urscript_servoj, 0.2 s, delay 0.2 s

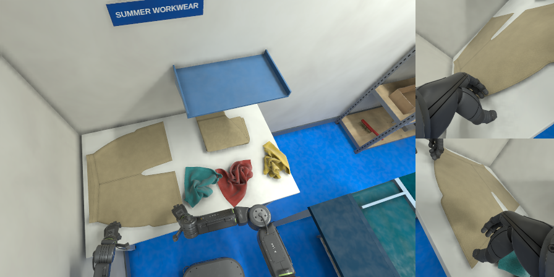R joints 83 1 -94 93 48 -73 73, 475 157 53, 0 -1 -100, 90 44 -1, 35, tips 13 15 105, 18 63 105, 3 63 105, -10 63 102, -23 65 92. L joints -12 64 16 111 56 -66 19, 457 453 31, -1 0 -100, -100 -10 1, 35, tips 13 -15 105, 17 -62 105, 3 -63 106, -10 -64 102, -23 -65 91. Torso joints 635. Base. Camera 300 104 1214, 45 -14 -88, -19 -98 6
servoj([1.4464, 0.0235, -1.6458, 1.6243, 0.8300, -1.2723, 1.2750]) # right
rq_move(143) # right
set_thumb([0.013, 0.015, 0.105]) # right
set_index([0.018, 0.063, 0.105]) # right
set_middle([0.003, 0.063, 0.105]) # right
set_ring([-0.010, 0.063, 0.102]) # right
set_little([-0.023, 0.065, 0.092]) # right
servoj([-0.2045, 1.1148, 0.2784, 1.9336, 0.9691, -1.1581, 0.3291]) # left
rq_move(145) # left
set_thumb([0.013, -0.015, 0.105]) # left
set_index([0.017, -0.062, 0.105]) # left
set_middle([0.003, -0.063, 0.106]) # left
set_ring([-0.010, -0.064, 0.102]) # left
set_little([-0.023, -0.065, 0.091]) # left
set_torso([0.635])
set_base([0.000, 0.000, 0.0000])

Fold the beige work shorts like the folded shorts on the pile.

servoj([1.4421, -0.0019, -1.6442, 1.5915, 0.8268, -1.2674, 1.2697]) # right
set_middle([0.003, 0.062, 0.106]) # right
set_little([-0.022, 0.065, 0.092]) # right
rq_move(144) # left
set_index([0.017, -0.063, 0.105]) # left
set_middle([0.003, -0.063, 0.105]) # left
set_little([-0.023, -0.066, 0.091]) # left
set_base([-0.001, -0.004, -0.0001])
